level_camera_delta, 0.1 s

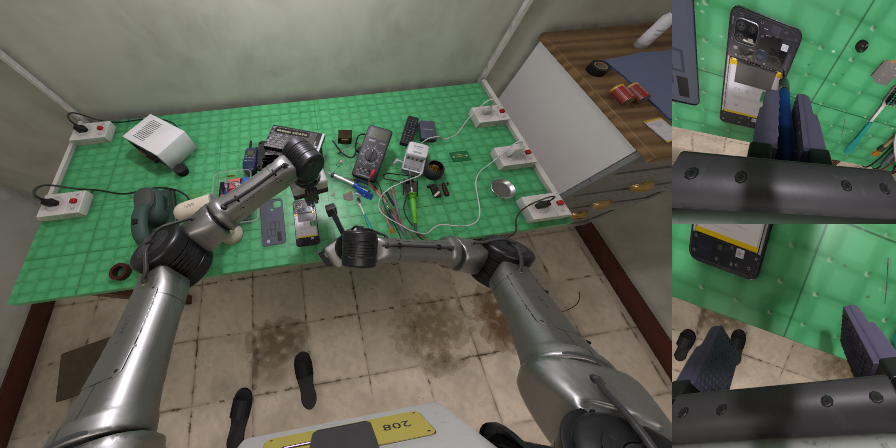R 3 607 199, -26 90 34, 79 0 61, 94. L -74 578 340, 0 100 1, 95 0 31, 13. Camera 667, 0 92 40, 100 0 0

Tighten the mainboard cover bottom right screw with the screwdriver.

R500500499 L500506497499558500496
